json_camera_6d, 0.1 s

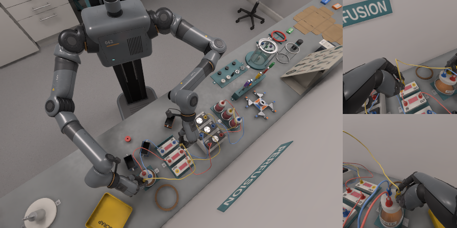R -146 320 791, 38 6 92, 65 69 -31, 0, tips 18 47 120, 26 71 127, 6 39 114, -14 43 56. L 49 135 760, -35 57 75, -60 -74 28, 0, tips 17 -42 122, 25 -62 126, 6 -42 119, -14 -43 57. Base. Camera 1780, 6 -40 -92
{"right": {"position": [-0.146, 0.320, 0.791], "rotation": [0.661, -0.717, -0.221, 0.649, 0.694, -0.312], "gripper": 0.000, "thumb": [0.018, 0.047, 0.120], "index": [0.026, 0.071, 0.127], "middle": [0.006, 0.039, 0.114], "ring": [-0.014, 0.043, 0.056]}, "left": {"position": [0.049, 0.135, 0.760], "rotation": [-0.717, 0.354, -0.600, -0.605, -0.745, 0.283], "gripper": 0.000, "thumb": [0.017, -0.042, 0.122], "index": [0.025, -0.062, 0.126], "middle": [0.006, -0.042, 0.119], "ring": [-0.014, -0.043, 0.057]}, "base": [0.000, 0.000, 0.000]}

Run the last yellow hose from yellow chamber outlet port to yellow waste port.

{"right": {"position": [-0.145, 0.320, 0.790], "rotation": [0.661, -0.717, -0.222, 0.649, 0.694, -0.313], "gripper": 0.018, "thumb": [0.017, 0.028, 0.123], "index": [0.026, 0.075, 0.125], "middle": [0.006, 0.061, 0.122], "ring": [-0.014, 0.041, 0.062]}, "left": {"position": [0.049, 0.135, 0.760], "rotation": [-0.717, 0.354, -0.600, -0.605, -0.744, 0.283], "gripper": 0.000, "thumb": [0.026, -0.082, 0.096], "index": [0.022, -0.025, 0.105], "middle": [0.006, -0.029, 0.109], "ring": [-0.013, -0.043, 0.057]}, "base": [0.000, 0.000, 0.000]}
